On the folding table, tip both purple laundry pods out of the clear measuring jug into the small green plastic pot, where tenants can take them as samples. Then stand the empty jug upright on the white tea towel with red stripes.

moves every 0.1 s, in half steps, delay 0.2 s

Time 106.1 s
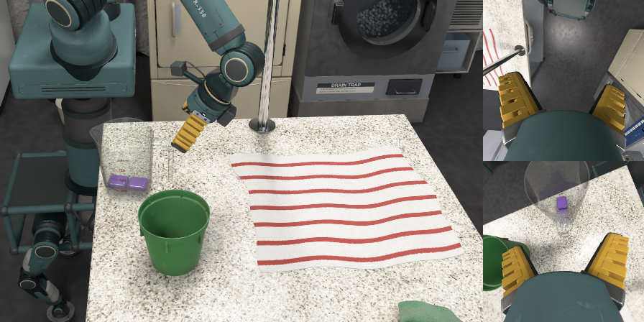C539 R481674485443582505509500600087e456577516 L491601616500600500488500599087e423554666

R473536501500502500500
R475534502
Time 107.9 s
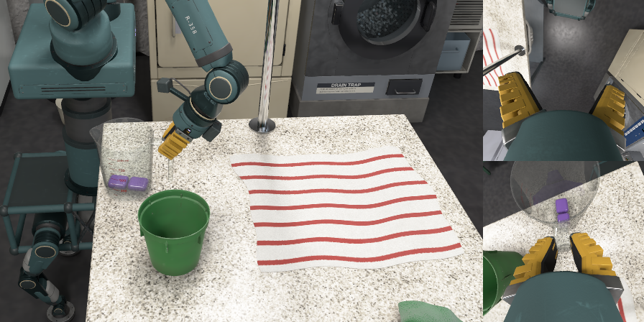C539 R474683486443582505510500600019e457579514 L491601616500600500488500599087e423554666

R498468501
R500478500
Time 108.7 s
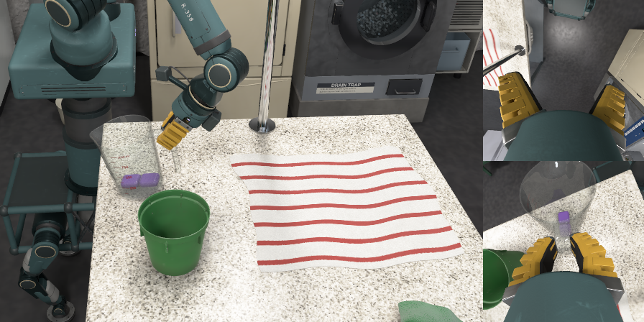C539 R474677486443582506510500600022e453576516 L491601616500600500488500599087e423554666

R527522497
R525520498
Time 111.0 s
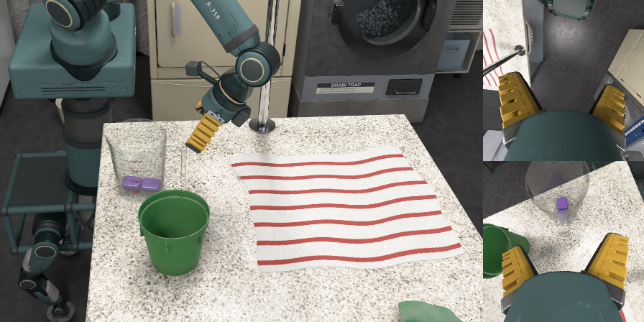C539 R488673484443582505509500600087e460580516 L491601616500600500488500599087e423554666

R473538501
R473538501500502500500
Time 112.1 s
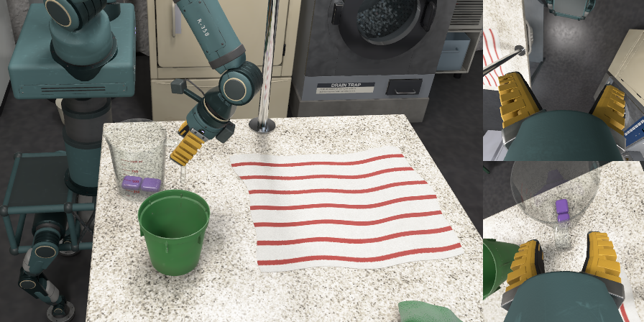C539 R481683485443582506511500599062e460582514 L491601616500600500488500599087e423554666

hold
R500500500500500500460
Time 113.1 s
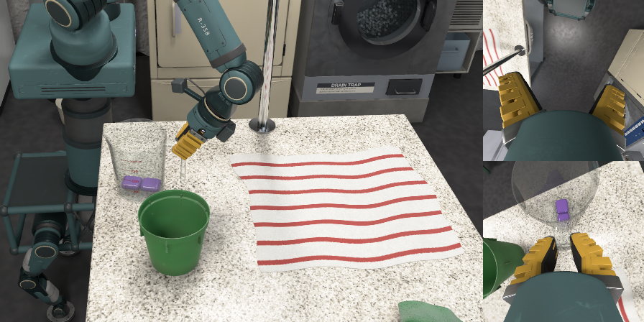C539 R481682485443582506510500599018e460581515 L491601616500600500488500599087e423554666

R500476500
hold
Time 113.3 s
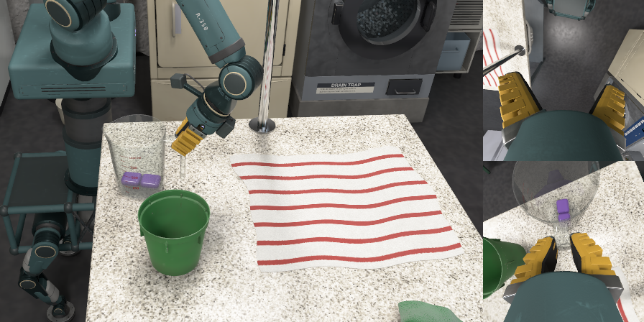C539 R481678485444582506510500599018e457579516 L491601616500600500488500599087e423554666

hold
hold
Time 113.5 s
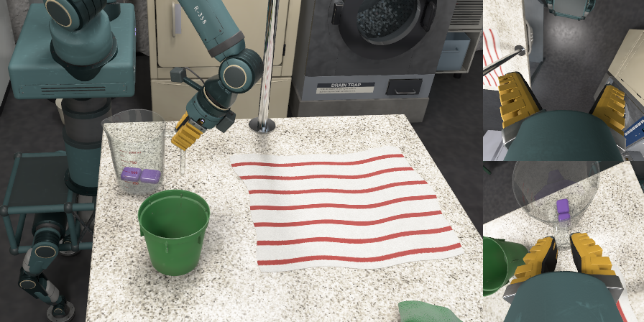C539 R481676485444582506510500599018e457578516 L491601616500600500488500599087e423554666

R500486494500508500500
R498472488500514500500
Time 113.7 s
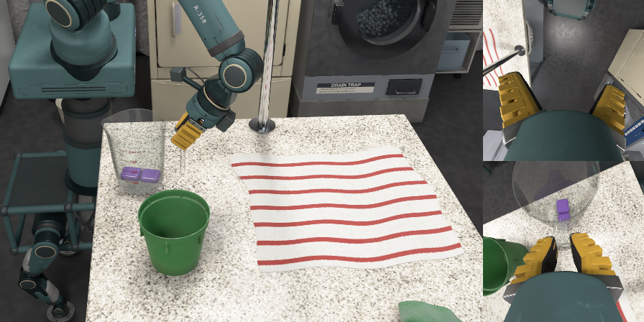C539 R481677485444582506510500599018e457578516 L491601616500600500488500599087e423554666

R496456478499522496500
R496446472498530494500
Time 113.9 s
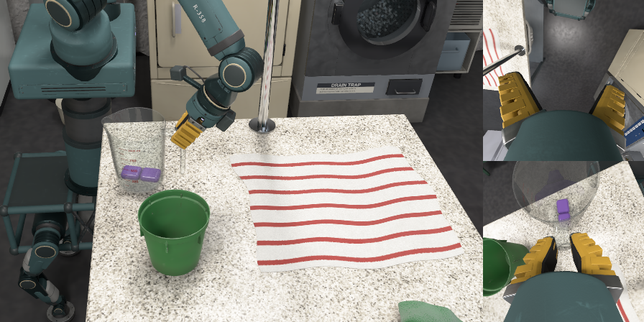C539 R481675484444583508514500599018e457578516 L491601616500600500488500599087e423554666

R495436461497538491500
R494432458496540489500
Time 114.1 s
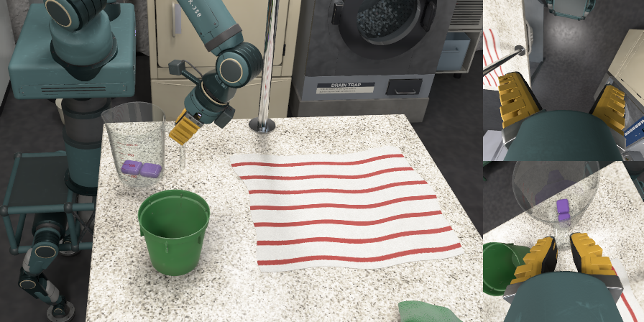C539 R480670482446584512522500598018e455577516 L491601616500600500488500599087e423554666

R492432452495542487500
R490436448493540487500
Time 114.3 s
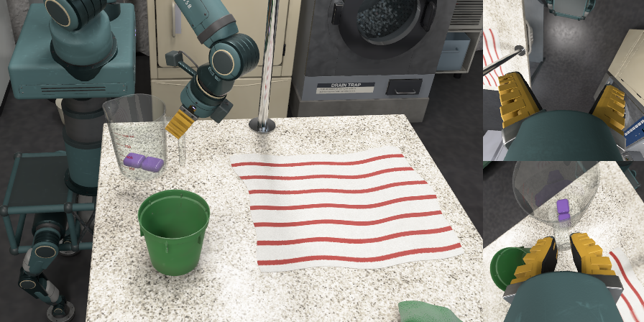C539 R480664478452586518536500593018e452575516 L491601616500600500488500599087e423554666

R492440446491540486500
R492446446489540487500
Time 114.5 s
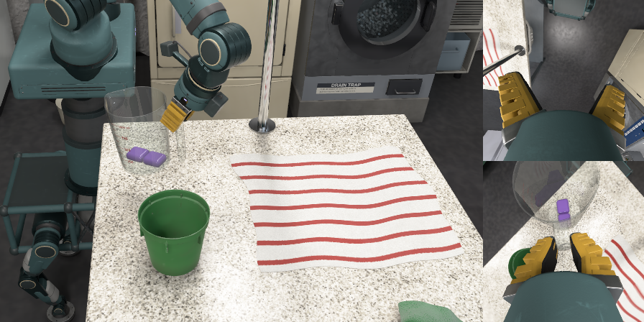C539 R479657473459588523549500587018e448574516 L491601616500600500488500599087e423554666

R491450444486540486500
R492452441486540486500
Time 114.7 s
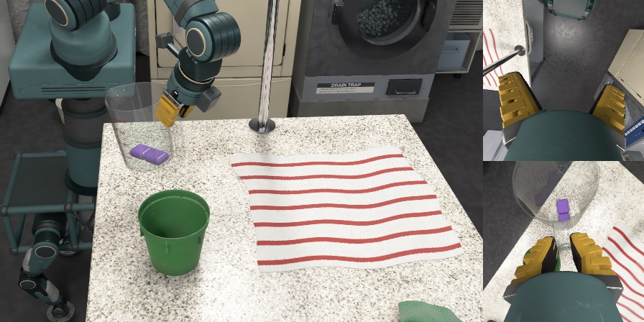C539 R478651467467591525561500579018e445573515 L491601616500600500488500599087e423554666

R490458442485538486500
R490464442483538487500
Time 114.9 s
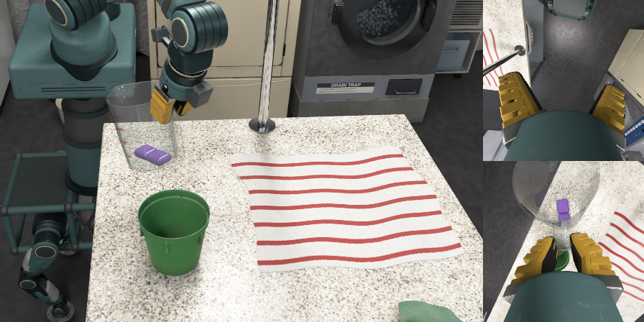C539 R477646461476594524572500570018e443572515 L491601616500600500488500599087e423554666

R490468442481538488500
R493468443479538488500
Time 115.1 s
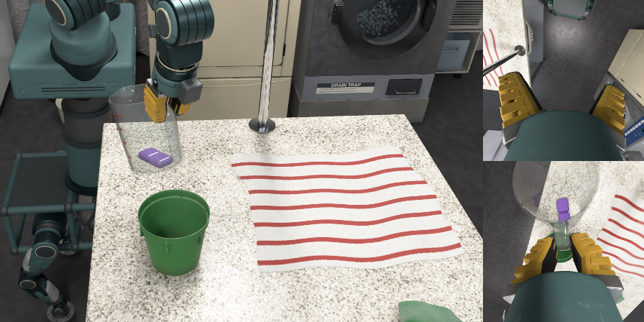C539 R476642455484596522581500559018e442572514 L491601616500600500488500599087e423554666

R491472444478536491500
R491476444476536492500
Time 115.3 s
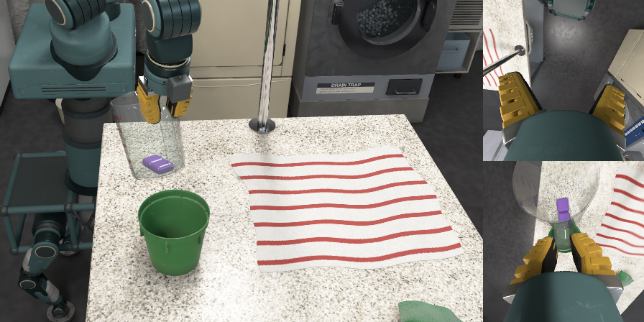C539 R475638449491598517588500547018e440572514 L491601616500600500488500599087e423554666

R492482446474536492500
R492484446472536493500
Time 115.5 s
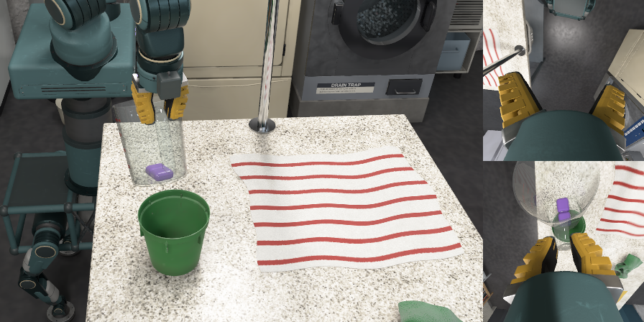C539 R474636444496599509593500536018e439571513 L491601616500600500488500599087e423554666

R492488448473534495500
R493492450473532497500
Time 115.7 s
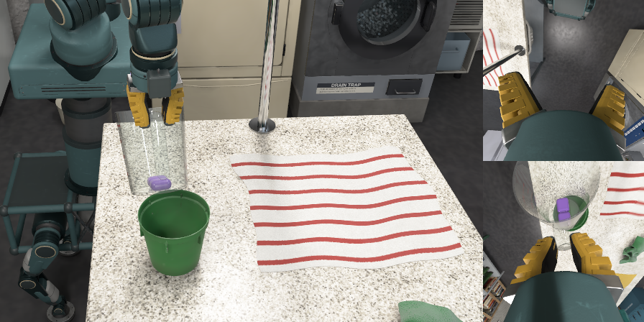C539 R474634438500600500597500523018e439571513 L491601616500600500488500599087e423554666

R492498452472532499500
R492500454470532500500
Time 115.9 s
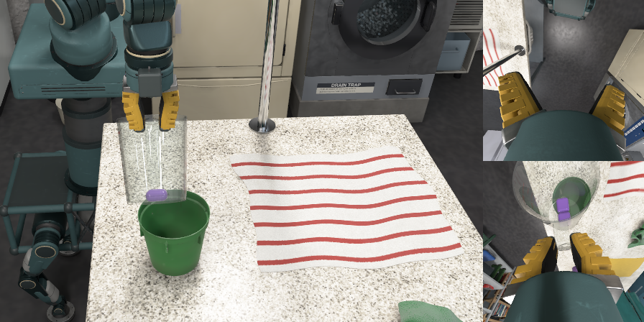C539 R473633432501599490599500511018e438571514 L491601616500600500488500599087e423554666

R492504454469534502500
R494506458470532504500
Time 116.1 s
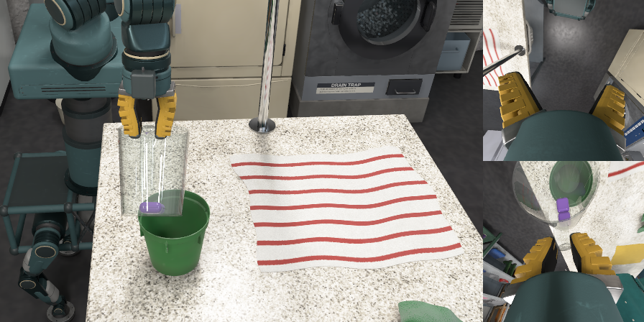C539 R472633427499598480600500500018e439571514 L491601616500600500488500599087e423554666

R492510460470532506500e514506497
R493512462470532506500e518510498
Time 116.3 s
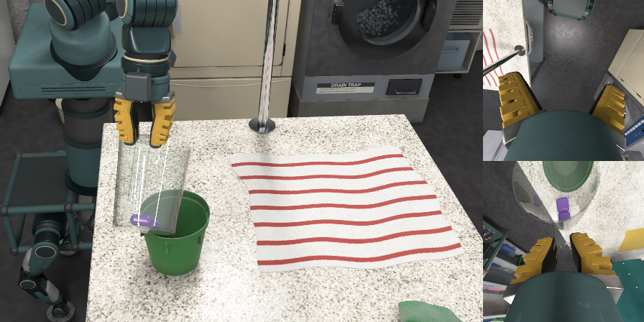C539 R471633423496595470599501487018e440571514 L491601616501600500488500599087e423554666

R493514467473528507500
R495514474475524509500
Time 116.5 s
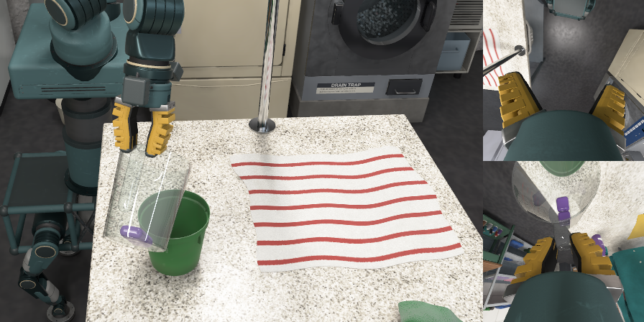C539 R471634419490591460597501476018e442572514 L491601616500600500488500599087e423554666

R497512480482518509500
R498508488487514505500
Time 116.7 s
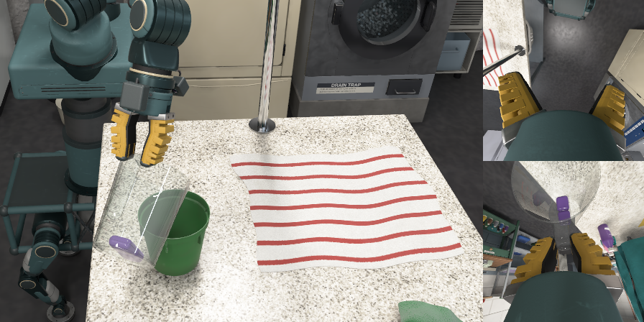C539 R470636415483587453594500467018e444573513 L491601616501600500488500599087e423554666

R498504494492508503500
hold
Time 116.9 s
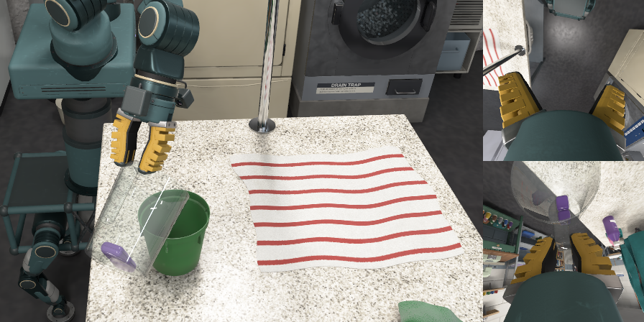C539 R470637413478583449592501461018e447575513 L491601616500600500488500599087e423554666

hold
R500498500
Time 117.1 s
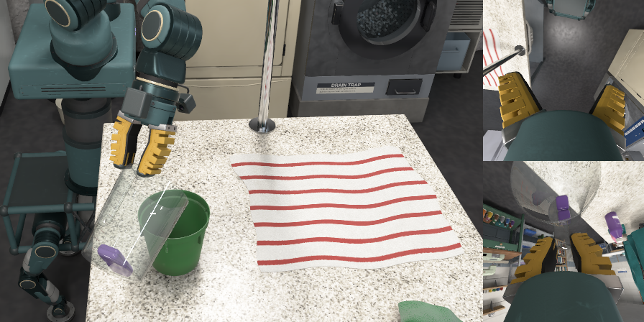C539 R469638413476582448591500459018e449576513 L491601616501600500488500599087e423554666

R500498500498500501500
R503496509492500503500
R509494520485500505500
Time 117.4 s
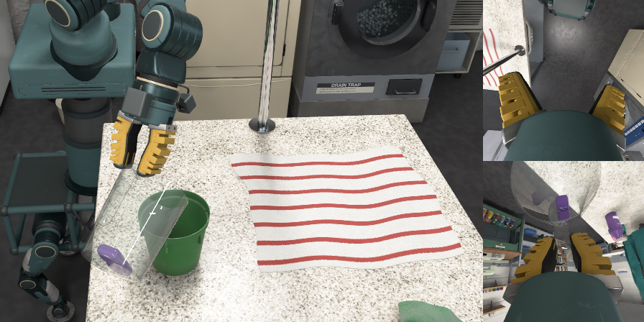C539 R469638413476582448591500459018e449576513 L491601616500600500488500599087e423554666

R516494535478500510500
R519498542471500514500
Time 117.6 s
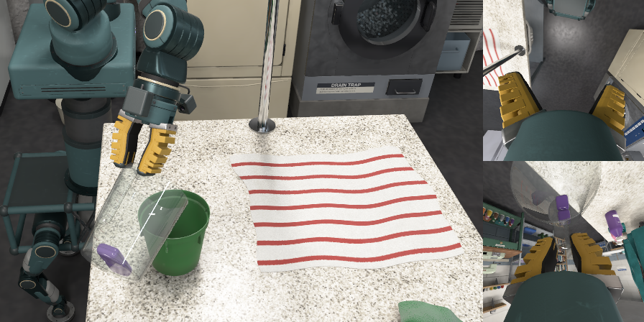C539 R470638414475580445591500459018e449575514 L491601616500600500488500599087e423554666

R520504546469500515500
R519508542472500512500
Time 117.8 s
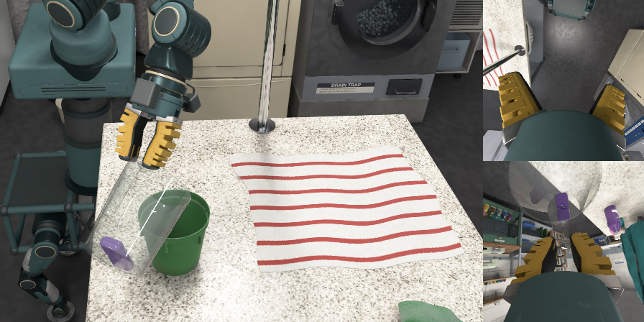C539 R472637417472574439591500459018e450573518 L491601616500600500488500599087e423554666

R517508536476500510500
R513508531480500509500
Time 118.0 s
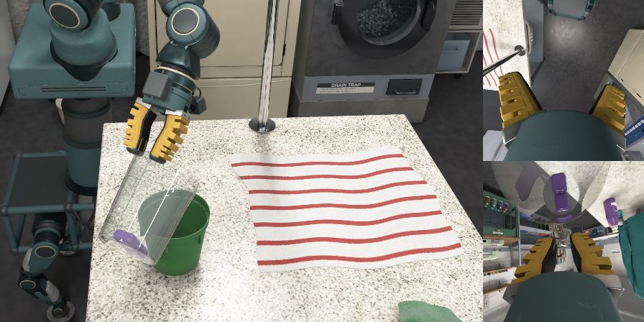C539 R474638422469566431591500459018e452571523 L491601616500600500488500599087e423554666

R511508526482500509500
R510508524484500508500
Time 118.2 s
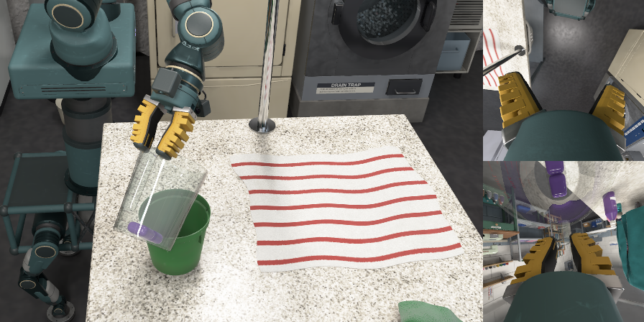C539 R475639426467559426591500459018e455570527 L491601616500600500488500599087e423554666

R510506522486502507500
R510506522487502507500
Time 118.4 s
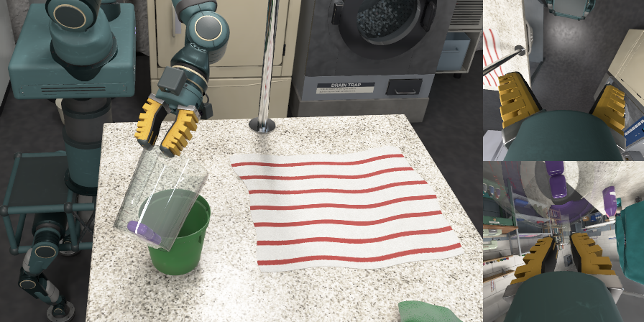C539 R476640428466553422591500459018e458570529 L491601616500600500488500599087e423554666

R510506522487500507500
R510504522486500507500
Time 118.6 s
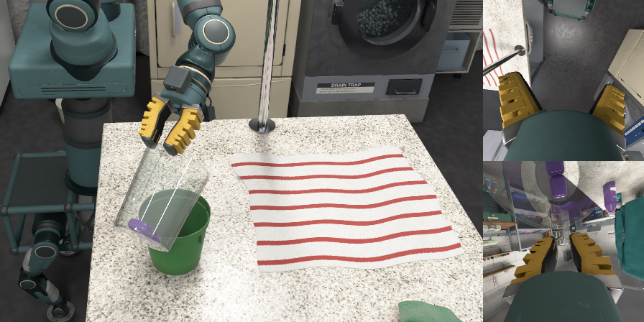C539 R477640430464548420591500459018e461571532 L491601616500600500488500599087e423554666

R510504522486500507500
R510504522486500507500
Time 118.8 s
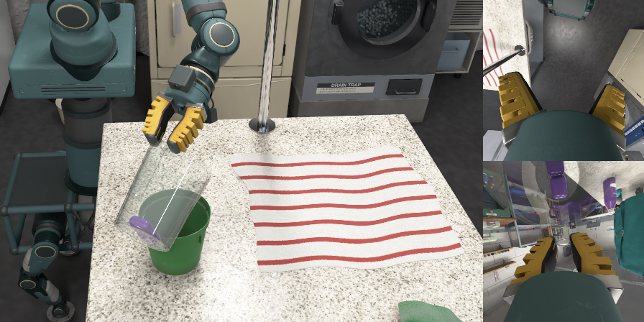C539 R478641433463543418591500459018e463572534 L491601616500600500488500599087e423554666

R510504522484500508500
R510504522484500508500e527514522
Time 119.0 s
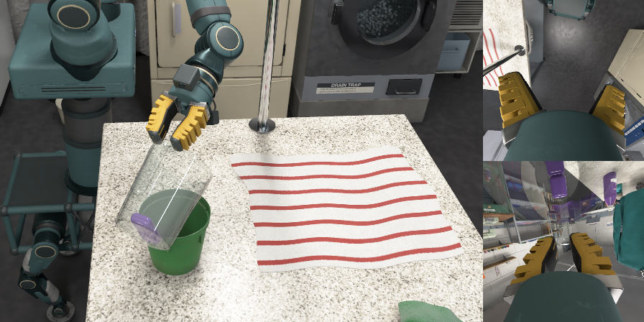C539 R480641435462538416591500459018e466573537 L491601616500600500488500599087e423554666

R510504522485500505500
R507504519487500505500
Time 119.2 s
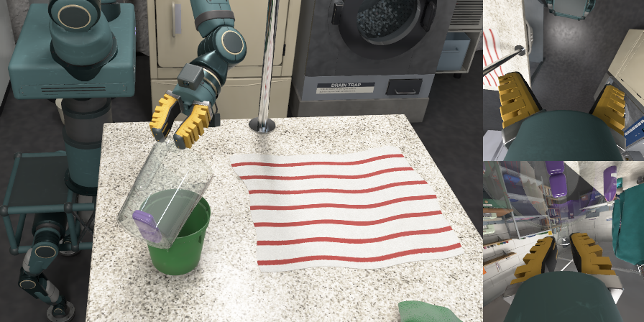C539 R480642437461532414591500459018e470574540 L491601616500600500488500599087e423554666

R504502511
hold
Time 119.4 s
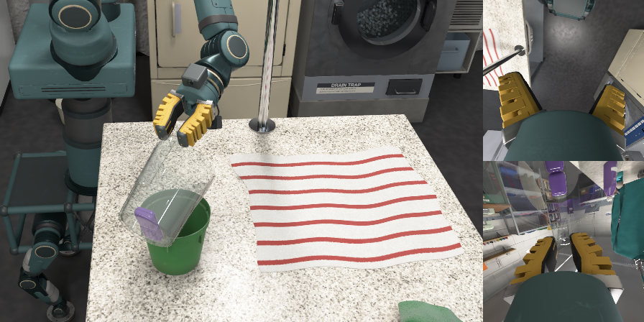C539 R482642439461527412591500459018e472576542 L491601616500600500488500599087e423554666

hold
hold
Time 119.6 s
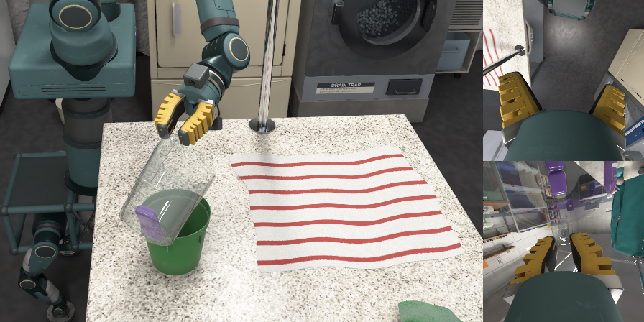C539 R482642440460525411591500459018e474577543 L491601616500600500488500599087e423554666

R495496493504500499500
R492492484511500496500
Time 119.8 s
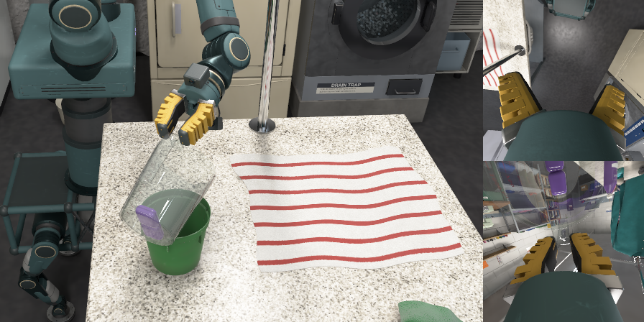C539 R482642440460525412591500459018e474577543 L491601616500600500488500599087e423554666

R489488474516500492500
R486488471518500491500
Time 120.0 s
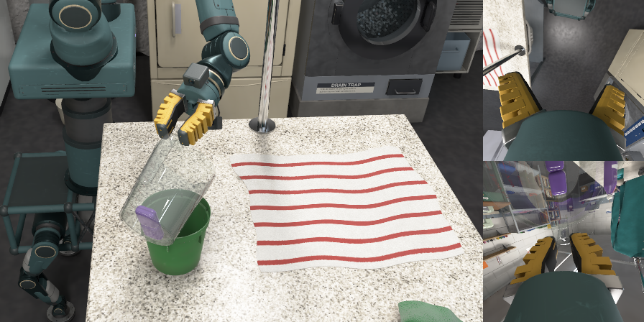C539 R481642439461527412591500459018e473576543 L491601616500600500488500599087e423554666

R485488469518500491500
R487488469518500491500
